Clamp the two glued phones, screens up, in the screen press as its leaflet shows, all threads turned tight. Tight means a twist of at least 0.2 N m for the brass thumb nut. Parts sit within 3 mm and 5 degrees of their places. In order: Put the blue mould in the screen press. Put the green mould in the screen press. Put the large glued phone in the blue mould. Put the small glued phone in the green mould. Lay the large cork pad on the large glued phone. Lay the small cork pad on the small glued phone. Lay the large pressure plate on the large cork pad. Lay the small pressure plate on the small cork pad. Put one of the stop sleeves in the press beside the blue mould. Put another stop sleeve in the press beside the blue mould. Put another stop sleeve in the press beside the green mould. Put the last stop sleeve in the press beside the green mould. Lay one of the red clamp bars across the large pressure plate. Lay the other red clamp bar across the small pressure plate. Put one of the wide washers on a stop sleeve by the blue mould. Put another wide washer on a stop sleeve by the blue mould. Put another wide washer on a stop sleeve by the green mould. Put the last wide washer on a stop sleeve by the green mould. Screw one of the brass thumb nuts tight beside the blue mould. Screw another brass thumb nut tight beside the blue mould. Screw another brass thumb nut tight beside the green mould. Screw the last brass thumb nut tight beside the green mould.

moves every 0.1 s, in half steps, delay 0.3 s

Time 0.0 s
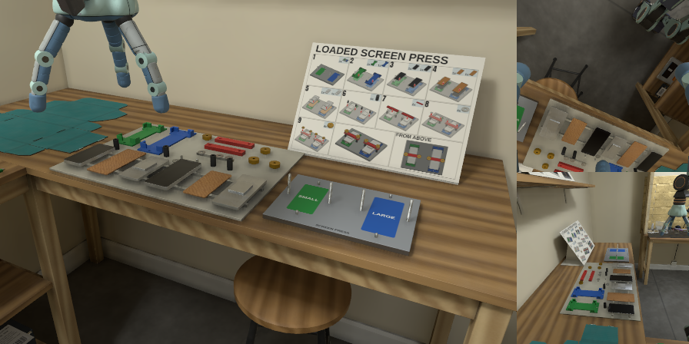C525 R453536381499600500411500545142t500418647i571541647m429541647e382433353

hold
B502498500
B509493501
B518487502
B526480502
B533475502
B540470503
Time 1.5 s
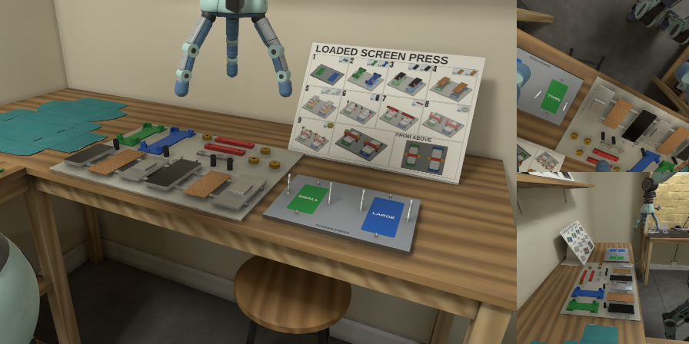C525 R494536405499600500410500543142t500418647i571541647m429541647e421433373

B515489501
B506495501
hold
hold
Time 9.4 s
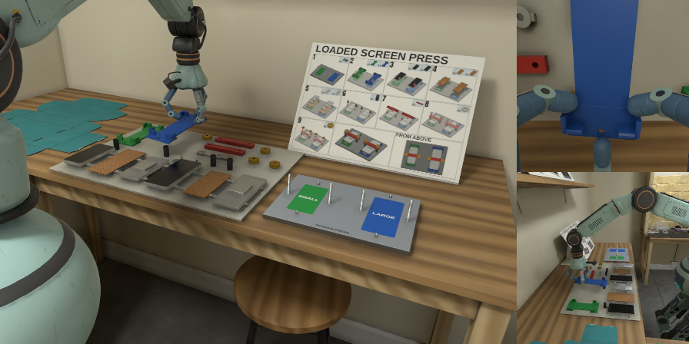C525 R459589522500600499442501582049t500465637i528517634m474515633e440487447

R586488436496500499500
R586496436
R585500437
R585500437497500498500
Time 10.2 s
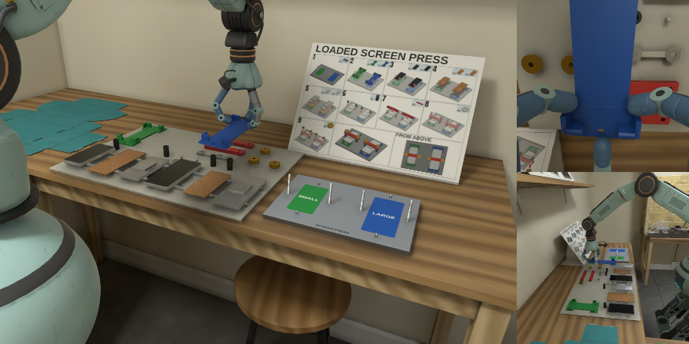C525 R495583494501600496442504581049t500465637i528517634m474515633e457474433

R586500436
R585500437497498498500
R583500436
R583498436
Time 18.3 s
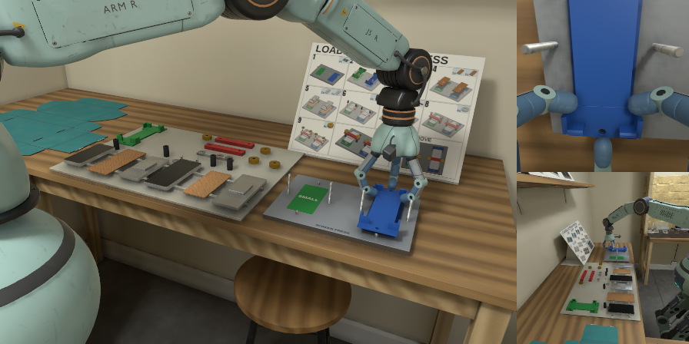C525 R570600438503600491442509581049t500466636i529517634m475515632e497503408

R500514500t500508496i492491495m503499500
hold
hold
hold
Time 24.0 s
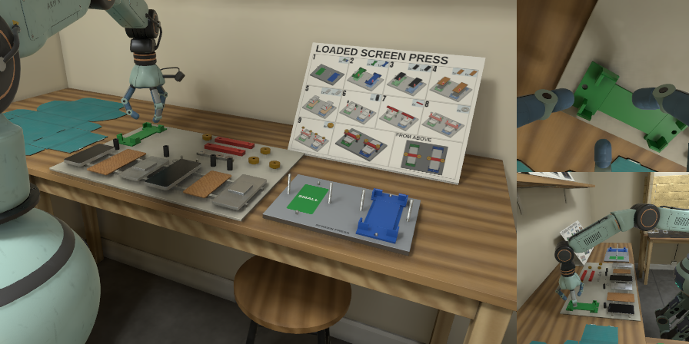C525 R426594537501600499458500409061t500462640i533519639m467519639e423504456

R502536501
R502550501
R502548501
R500534500
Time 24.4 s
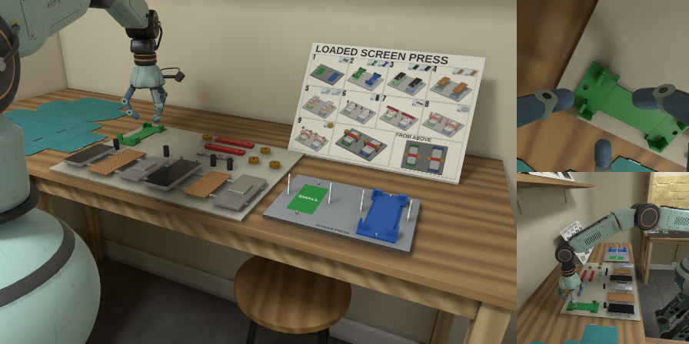C525 R426595538500600500458500409061t500462640i533519639m467519639e423504456

R500514500
R498512499t500504496i495497494m505497494
Rt500504495
Ri495497495m505497495
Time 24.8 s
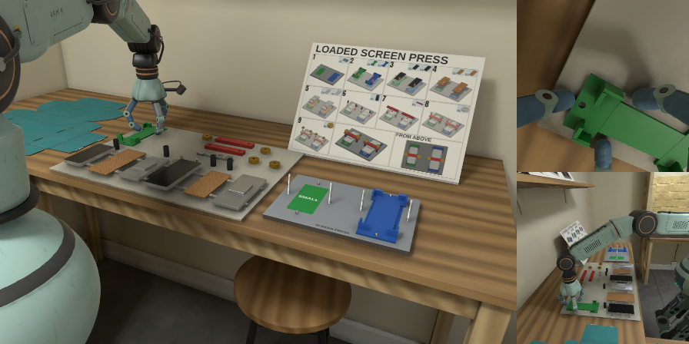C525 R427603538500600500458500409061t500462639i533520639m467519639e423510457

Rt500502498i496497498m504497498
Rt500502499i496497499m504497499
Rt500502499
Rt500499503i498499499m502499499
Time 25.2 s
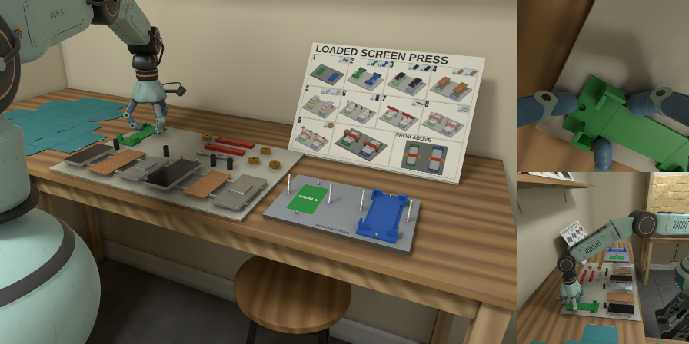C525 R426604538500600501458501409051t500466634i528517633m472516634e423511457

Rt500501503i495498498m505498498
Rt500504501i492497496m508497496
R500502500t500505500i491496496m509496496
R500500500
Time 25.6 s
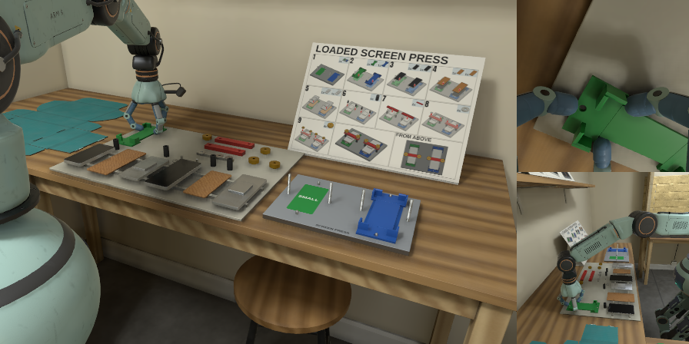C525 R426605538500600500458500409048t500466634i527515633m473515633e423511457

R500492500
R500482500t500504499
R500474500
R500466500
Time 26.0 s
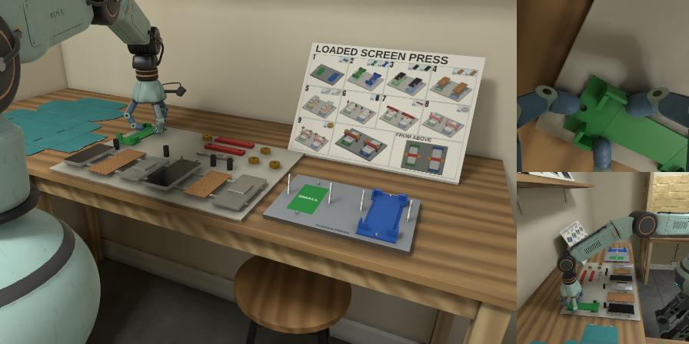C525 R426604538500600500458500409047t500468636i527515633m473515633e423511457

R500460500m509497496
R500464500i491497496
hold
hold
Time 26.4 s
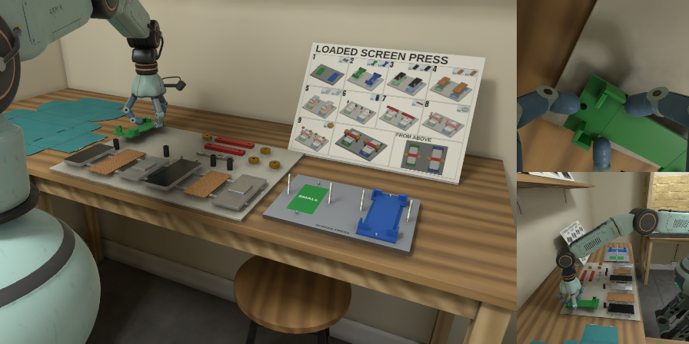C525 R426599538500600500458500409046t500468636i527514633m473514633e423507456

R500500500
hold
R510494490500512500500
R527486472500536500500
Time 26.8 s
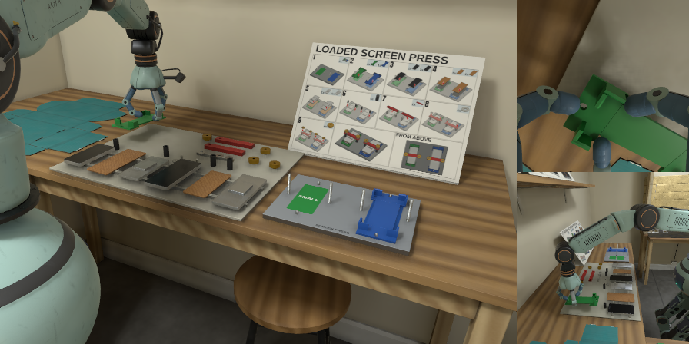C525 R426595538500600500458500409046t500468636i527514633m473514633e423504456

R541478455500552500500
R552472443500556500500
R558470438501554498500t500504497i491498496m509498496
R559472436501554498500
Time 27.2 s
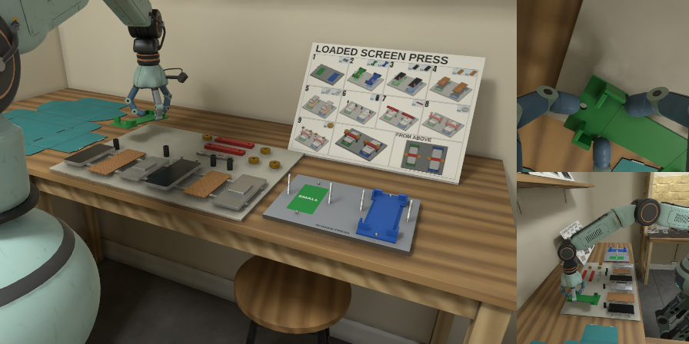C525 R430593534500600500443500418046t500468636i527514633m473514633e424499454

R558476433498554499500
R561480433498556499500
R564486432498556499500
R561492433498554499500
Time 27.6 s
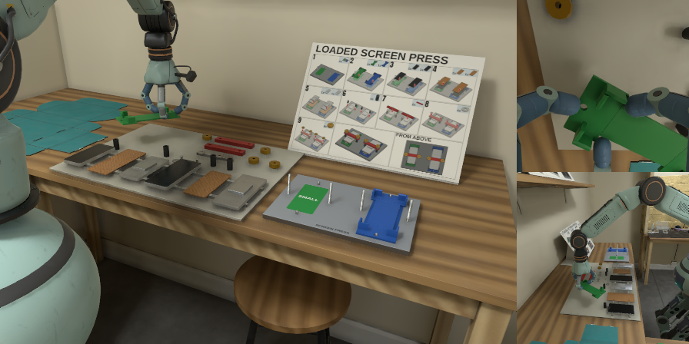C525 R442587520501600502415502448046t500468635i527515633m473515633e430481447

R562496431498556499500
R562498431498556499500
R562500431498554499500
R563500434498554499500
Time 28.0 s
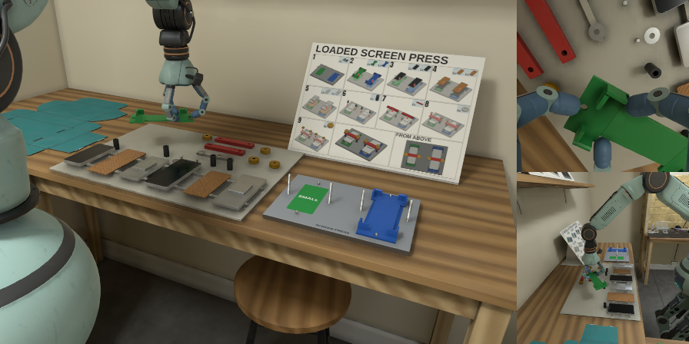C525 R456584505503600500401503488046t500469635i527515633m473515633e437470439

R563500434498554499500
R562500431498554499500
R564498430498556499500
R564500430498556499500
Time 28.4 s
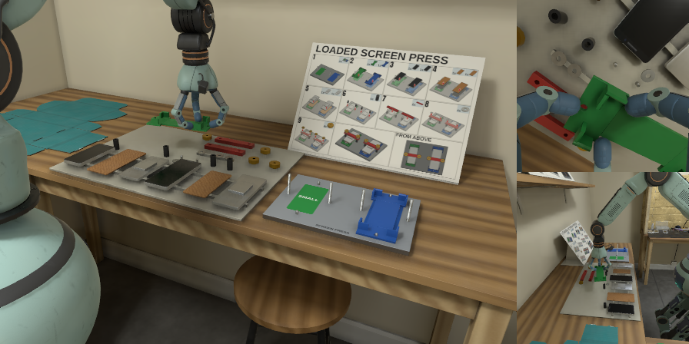C525 R469584490503600499404503529046t500469635i527515633m473515633e443464432

R565500431498556499500
R565500431497556498500
R565500431497556498500
R561500433498554499500
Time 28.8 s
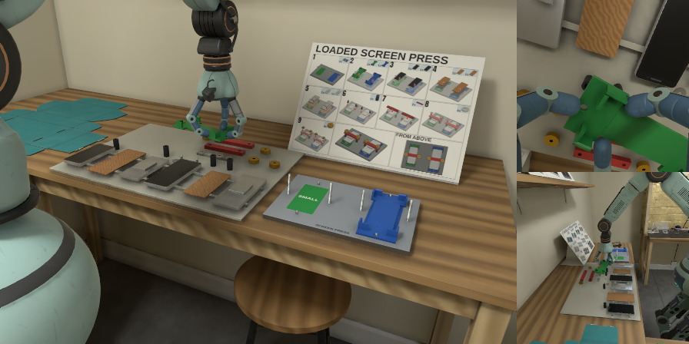C525 R482584475503600497425504566046t500469635i527515633m473515633e449460425

R561498433498554499500
R562498431498554499500
R562500431497554501500
R565500431497554501500
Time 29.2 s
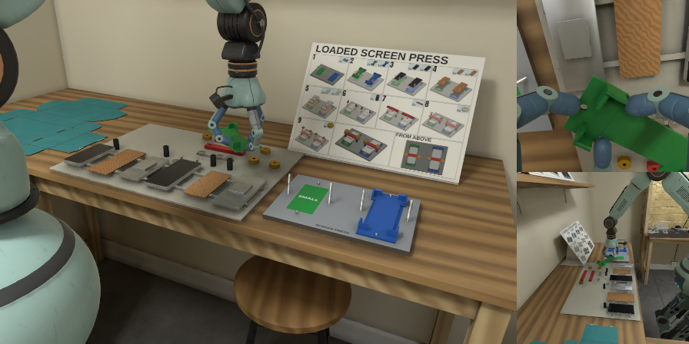C525 R496584460502600495459506591046t500469635i527515633m473515633e456458419

R565500431498556499500
R561500433498556499500t500503499i490498497m510498497
R557502435497554501500
R552508443497552501500
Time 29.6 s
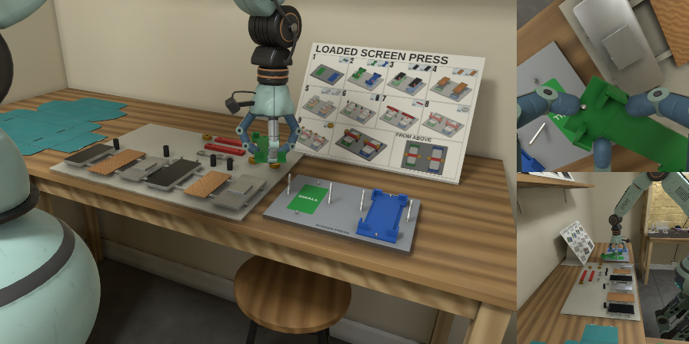C525 R510584444499600493499507600046t500469635i527515633m473515633e464458412

R539524459500538500500
R524550476500518500500i490497496
R512560489
R504558498
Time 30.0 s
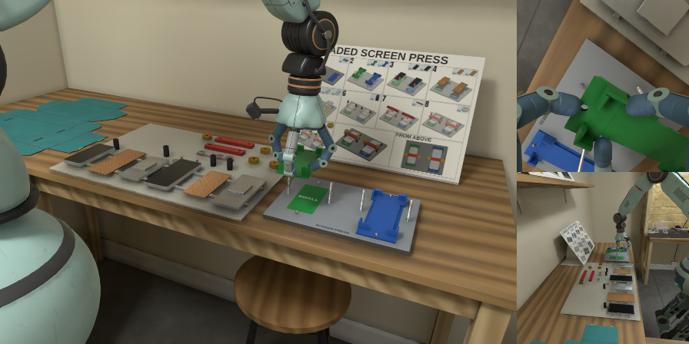C525 R521586431496600493538508592046t500469634i527516634m473516634e471460406

R498540499i490498496m510498496
hold
R500502500
hold
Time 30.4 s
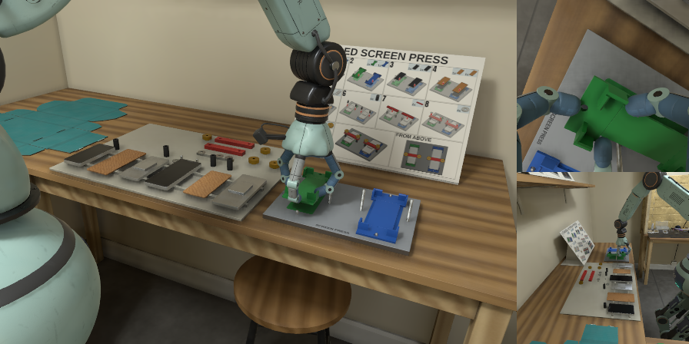C525 R524598429495600493542509590046t500469634i527516634m473516634e478467407

hold
R498506499506500495500
R496510495512498494500
R499510494508500496500
R499510497
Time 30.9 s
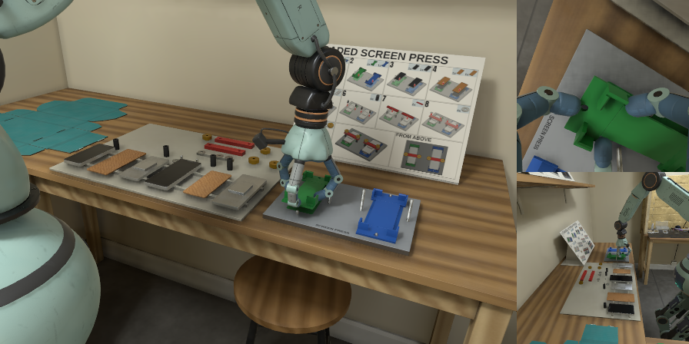C525 R524599429495600493542509590046t500469634i527516634m473516634e479468408

R500514500
R500514500
hold
hold
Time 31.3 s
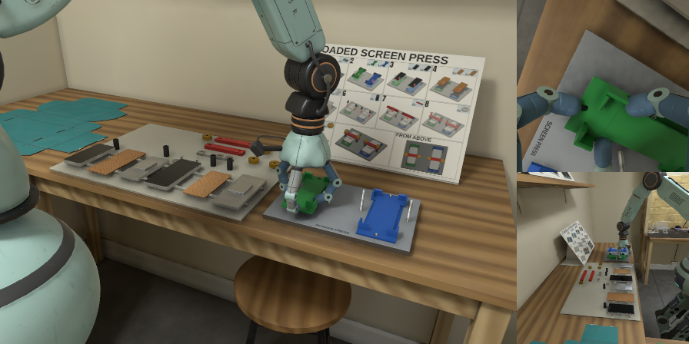C525 R523601428499600498542502591046t500469634i527516634m473516634e479468407

hold
Rt500502499i495499498m505499498
Rt500501500i499500500m501500500
Rt500498503i502501503m498501503
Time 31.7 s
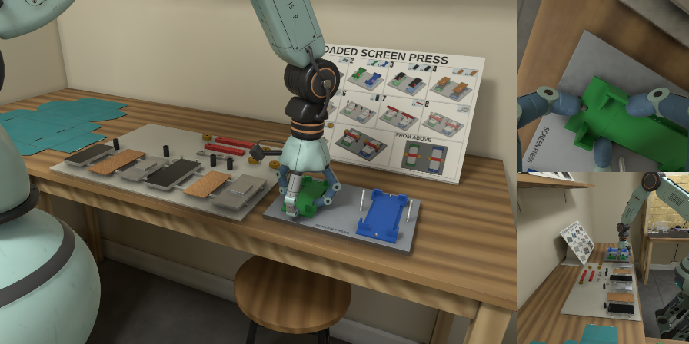C525 R523603428499600498542503591046t500469634i527516634m473516634e480469407

Rt500495506i504502506m496502506
Rt500495505i504502505m496502505
Rt500497502i503502503m497502503
Rt500496501i503502502m497502502
Rt500497499m497502501
Rt500498498i504502502m496502502
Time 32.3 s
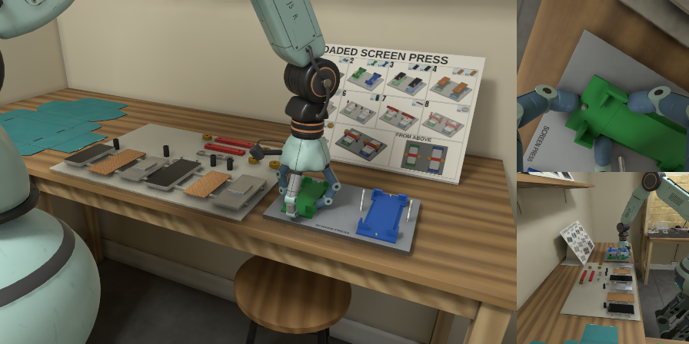C525 R523602428499600498542502591052t500466639i529517638m471517638e480469407

Rt500501497
R500494500t500501500m496502501
R500474500t500500502i505502502
R500450500t500499503i502501500
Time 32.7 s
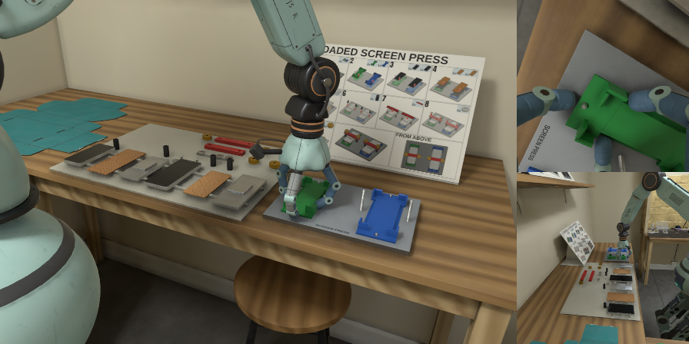C525 R523602428499600498542502591055t500463639i530518639m470518639e480468407

R498436499i500500499m500500499
R498434499m501499500
R500442500t500499500
R502458501
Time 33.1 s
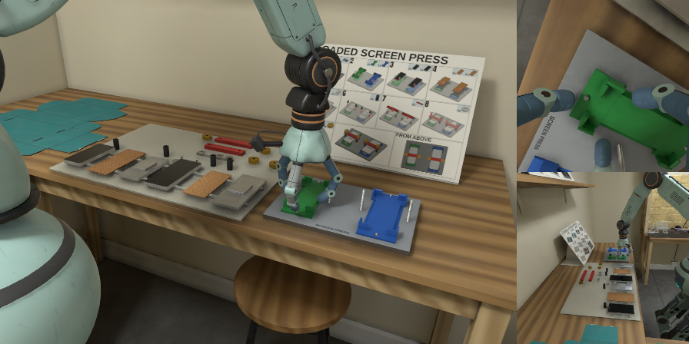C525 R523597428499600498542502591061t500463639i534520641m466520640e477465406

R500482500
hold
hold
hold
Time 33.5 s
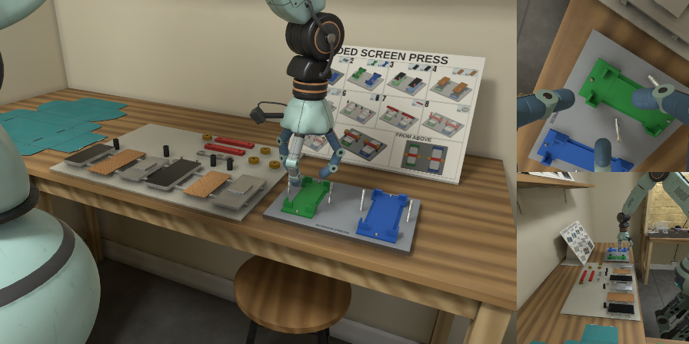C525 R523584428499600498542502591060t500462640i533519640m467519640e472458403

Rt500498501i502501501m498501501
Rt500488506i510506506m489506506
Rt500472509i524514509m477513509
Rt500463506i533519506m471517506
Rt500469501i525514502m474515502
Ri517510498m481511498
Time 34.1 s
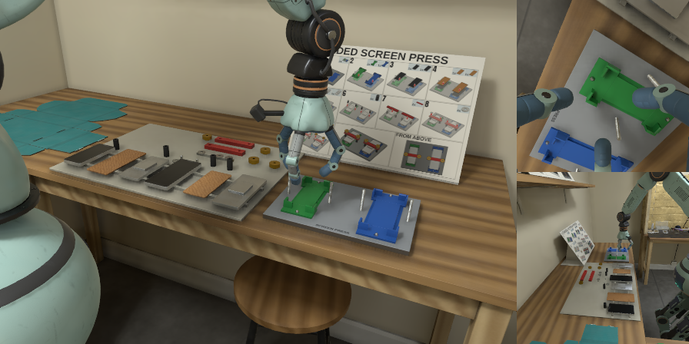C525 R523584428499600498542502591066t500459642i535520641m465520642e472458402

Rt500492498
Rt500496499
Rt500498500
Rt500501500
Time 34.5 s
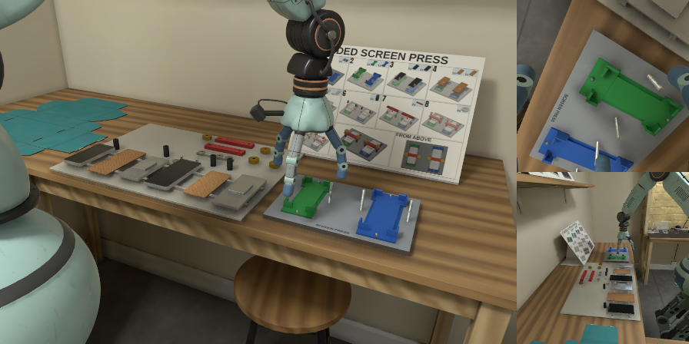C525 R523584428499600498542502591140t500421647i567539648m433538648e472458403

R492492504t500514500i490494500m510494500
R477480508t500513500
R453478516t500511500i490494500m510495500
R427488520t500507499i491495499m509495499
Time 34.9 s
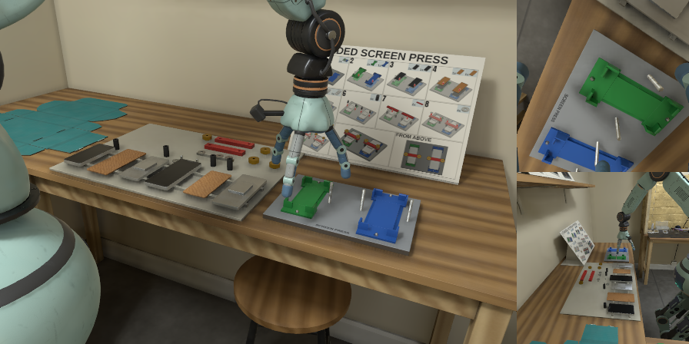C525 R523584428499600498542502591142t500417647i570541647m429541647e472458403

R410496528t500506500i490494500m509495500
R402500532499500502500t500505500i490494500m509494500
R397500533t500505500i490494500m510494500
R395502532499500502500t500507500i490494500m510494500
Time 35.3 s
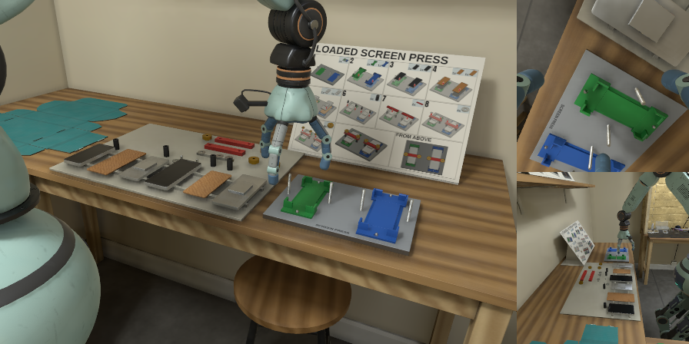C525 R514580431499600498542502591120t500432647i559534647m441534647e465453403

R395506532t500508500i490494500m510494500
R397512533t500508500i496498500m508495500
R399520532t500508500i496498500m504498500
R399528532499500502500t500508500i497498500m503498500
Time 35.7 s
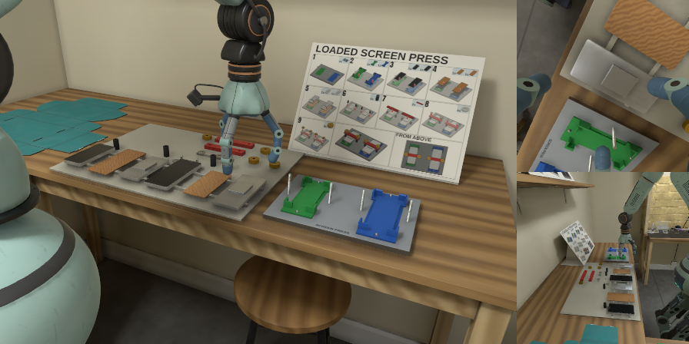C525 R492581438499600497542503591097t500439647i546527647m453527647e454448406

R405532531t500509500m502499500
R410532528t500506499i488493498m512493498
R425528524501500503500t500504500i499500500m501500500
R440524517t500501500
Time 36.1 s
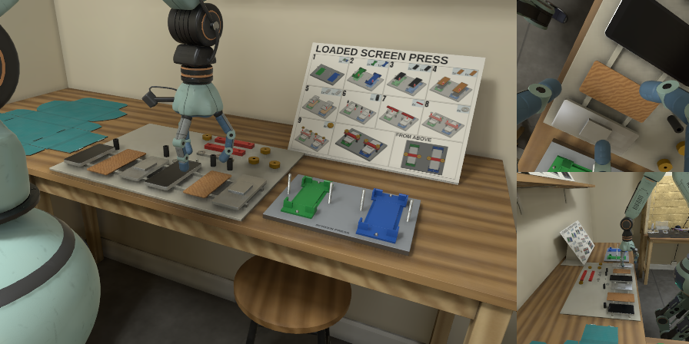C525 R470585445499600496542504591081t500449647i541524647m459523647e446447411

R462516510
R484506506
hold
Ri501500500
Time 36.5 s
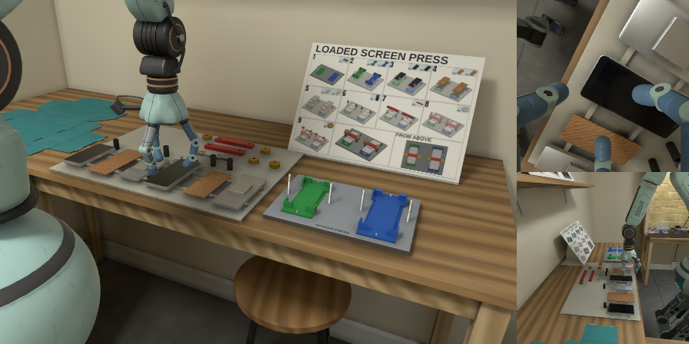C525 R453591450499600496542505591070t500455647i536521646m464521647e440450418

hold
R500510500
R501530498
R501540498
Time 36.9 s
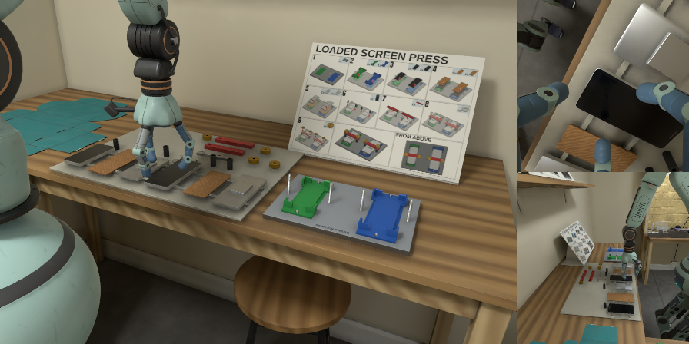C525 R451592451498600496542505591074t500455647i538522647m461523647e439451419

R500538500
R500526500
hold
R501502498
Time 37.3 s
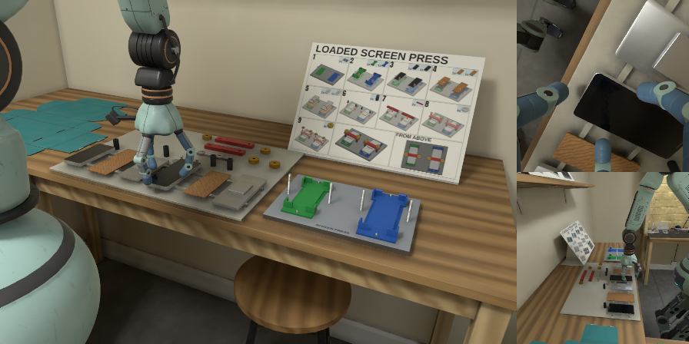C525 R451597451498600496542505591074t500455647i539522647m461523647e441454423

Rt500506500i495497500m505497500
Rt500512500i490494500m510494500
Rt500512500i490494500m510494500
Rt500512500i501501500m500501500
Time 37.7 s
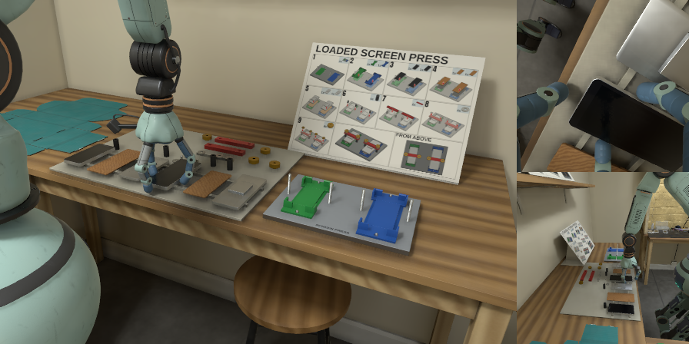C525 R452600451498600496542505591074t500455647i539522647m461523647e442456425

Rt500501499i494499498m506498498
Rt500505498i486494496m514493496
Rt500509495i477487492m523487492
Rt500512496i477488493
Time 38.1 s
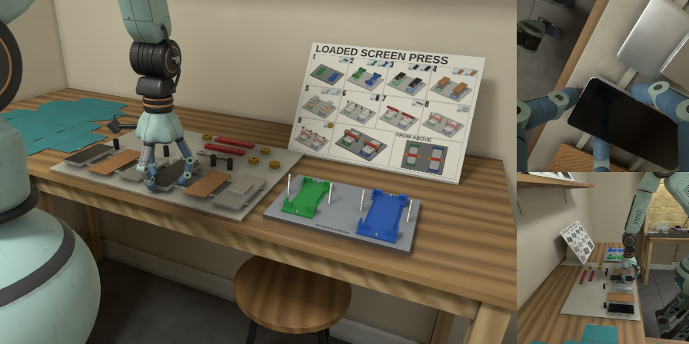C525 R452600451498600496542505591061t500466647i536519647m464519648e442456425

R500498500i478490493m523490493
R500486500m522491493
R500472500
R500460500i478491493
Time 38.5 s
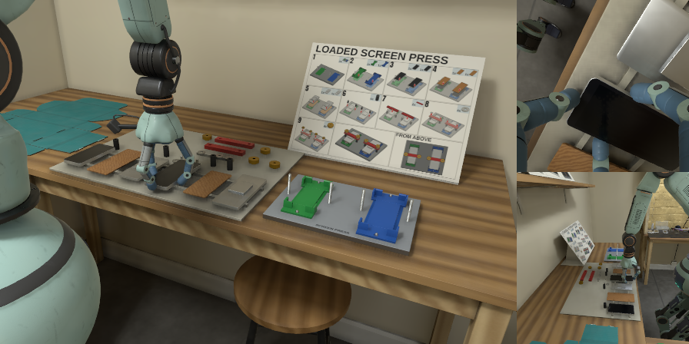C525 R452600451498600496542505591058t500467646i535517646m465517646e442456425

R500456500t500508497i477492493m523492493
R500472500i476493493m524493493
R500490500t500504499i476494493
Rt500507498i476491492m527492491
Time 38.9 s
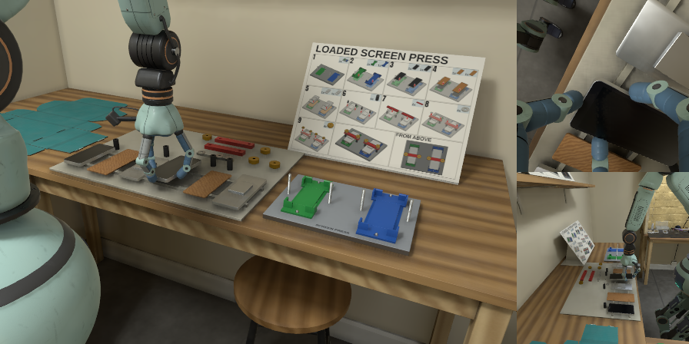C525 R452595451498600496542505591055t500471645i535516646m465516646e440453421

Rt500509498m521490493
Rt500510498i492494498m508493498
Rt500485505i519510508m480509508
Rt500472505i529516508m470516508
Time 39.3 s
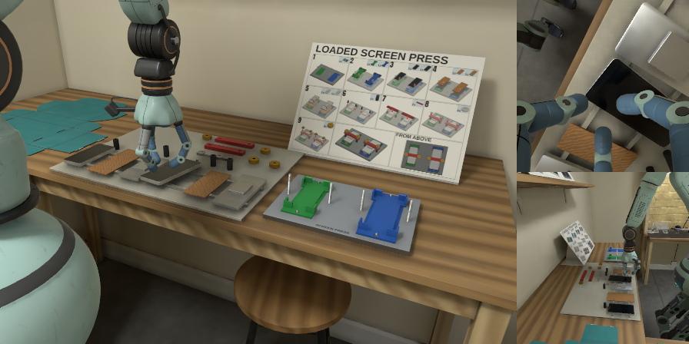C525 R452591451498600496542505591025t500477643i516510641m484511641e439450419

Rt500473504
hold
hold
hold
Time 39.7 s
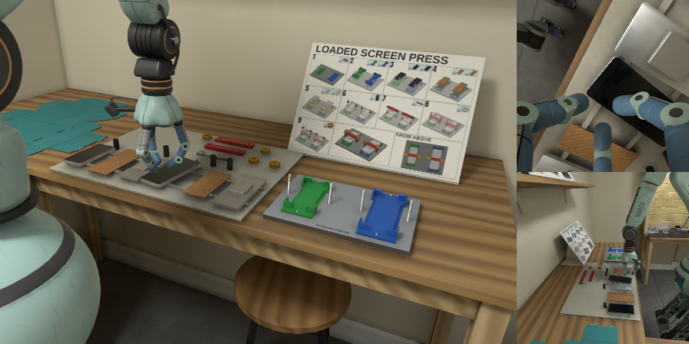C525 R452591451498600496542505591040t500470646i523513645m477513645e439450419

R498500503500502500500i501501500m499501500
R485504514504516498500
R477506523508528496500
R481504516507520497500
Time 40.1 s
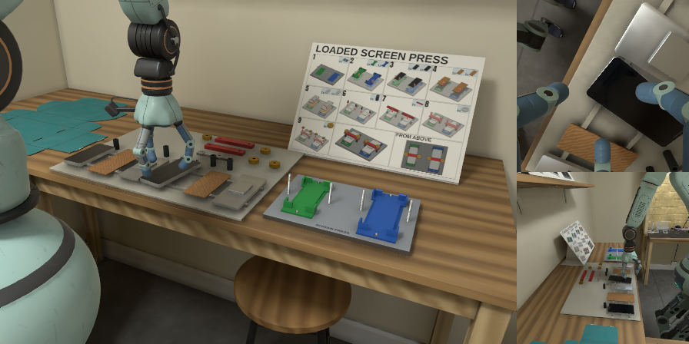C525 R452591451498600496542505591073t500455647i538522646m461522647e439450419

R493500507
hold
hold
R503516499
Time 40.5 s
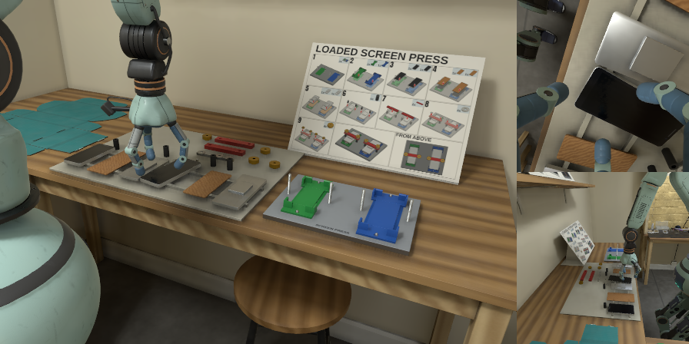C525 R448592454500600500554500584074t500455647i539522646m461522647e437451420

R503530499
R503532499
R500524500
R498514499
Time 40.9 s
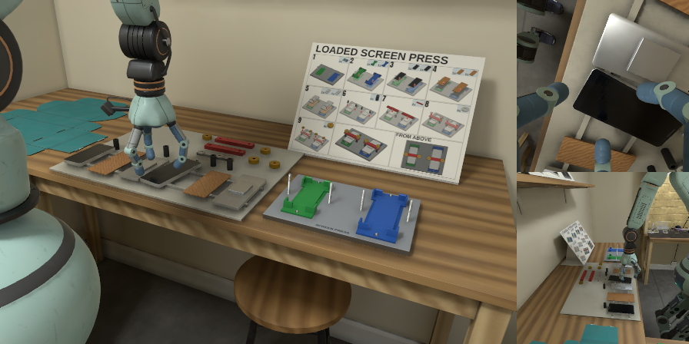C525 R448593455500600500554500584074t500455647i539522646m461522647e438451421

hold
R501504498t500512500i490494500m510494500
Ri490494501
R501504498498500499500t500512500m510494500
